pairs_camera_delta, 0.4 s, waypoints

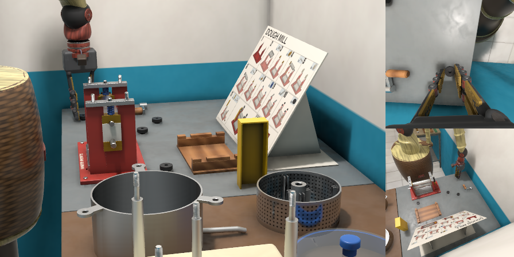R -317 -51 1821, 1 95 30, -95 10 -28, 27. Camera 523, -1 -95 -30

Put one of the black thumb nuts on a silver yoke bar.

position x=+0 y=-4 z=-2 grip=-9
